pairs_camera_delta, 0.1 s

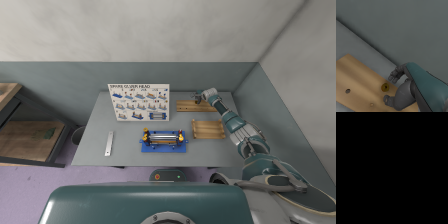R 238 -94 900, -1 51 86, -1 -86 51, 38, tips 15 20 125, 24 74 126, 6 73 125, -10 40 66, -21 39 60. Base. Head 0 60. Camera 796, 0 -50 -86

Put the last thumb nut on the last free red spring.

position x=+1 y=+0 z=+4 rotation rx=+0.4 ry=+0.7 rz=+0.1 grip=+1 thumb thumb_x=+0 thumb_y=+0 thumb_z=+0 middle middle_x=+0 middle_y=+0 middle_z=+1 ring ring_x=+0 ring_y=+0 ring_z=+0 little little_x=+0 little_y=+0 little_z=+0 | base forward=+0 left=+0 turn_left=+0.0
